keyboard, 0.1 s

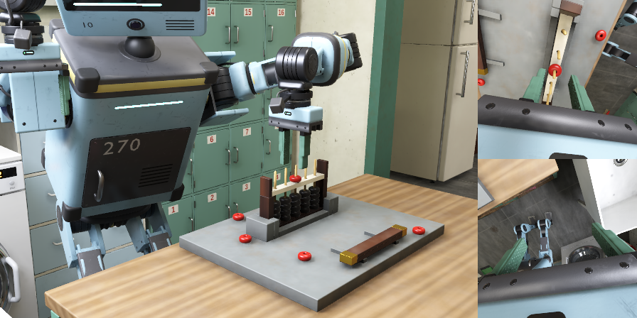R -376 175 962, 0 100 0, -84 0 -55, 110. L 121 309 1119, 0 100 -1, -71 1 71, 40. Base. Camera 476, 0 26 96, 100 -1 0

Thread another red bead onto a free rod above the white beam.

L> a15 f1 w2
